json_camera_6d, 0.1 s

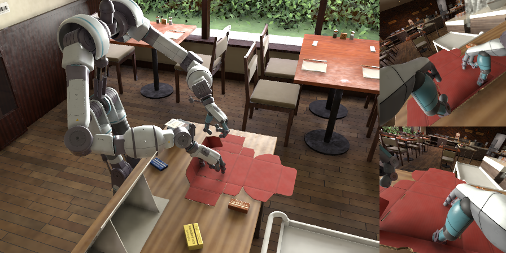R 113 200 1689, 17 62 77, 88 26 -41, 59, tips 21 3 153, 21 112 155, 9 54 93. L 133 50 1776, -7 93 36, -84 -25 49, 26, tips 24 -26 133, 25 -90 135, 8 -54 93. Base. Camera 1111, -1 -84 -54
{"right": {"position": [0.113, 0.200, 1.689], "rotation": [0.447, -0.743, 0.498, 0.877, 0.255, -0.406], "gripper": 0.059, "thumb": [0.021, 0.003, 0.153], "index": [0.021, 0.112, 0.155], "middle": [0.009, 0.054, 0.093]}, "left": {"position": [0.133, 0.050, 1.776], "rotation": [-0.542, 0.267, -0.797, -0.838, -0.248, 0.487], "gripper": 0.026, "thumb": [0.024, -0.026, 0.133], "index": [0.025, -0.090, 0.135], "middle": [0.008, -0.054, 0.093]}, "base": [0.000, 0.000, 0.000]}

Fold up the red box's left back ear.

{"right": {"position": [0.112, 0.216, 1.701], "rotation": [0.441, -0.743, 0.503, 0.876, 0.235, -0.422], "gripper": 0.045, "thumb": [0.015, 0.008, 0.153], "index": [0.021, 0.110, 0.155], "middle": [0.009, 0.054, 0.093]}, "left": {"position": [0.153, 0.047, 1.777], "rotation": [-0.674, 0.206, -0.710, -0.735, -0.289, 0.614], "gripper": 0.026, "thumb": [0.024, -0.026, 0.133], "index": [0.025, -0.091, 0.135], "middle": [0.008, -0.054, 0.093]}, "base": [0.000, 0.000, 0.000]}
